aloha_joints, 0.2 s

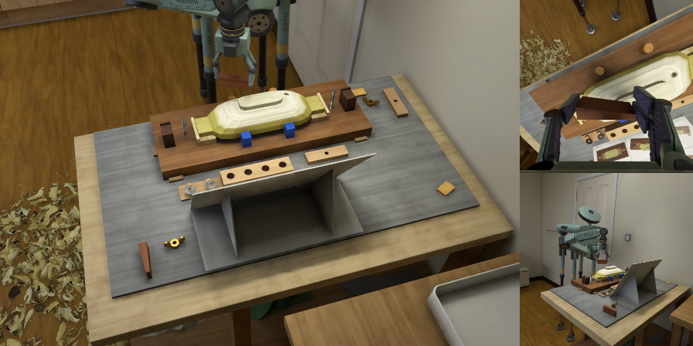R joints 95 108 -55 124 -55 106 -115, 506 -141 198, 1 0 -100, 42 91 0, 84. Torso joints 579. Base. Camera 1582 -384 1120, -61 18 -78, 28 96 1
[1.656, 1.880, -0.966, 2.172, -0.958, 1.847, -2.008, 0.70, 0.579, 0.000, 0.000, 0.000]

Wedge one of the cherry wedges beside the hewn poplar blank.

[1.750, 1.847, -0.989, 2.232, -0.978, 1.822, -2.348, 0.61, 0.579, 0.000, 0.000, 0.000]
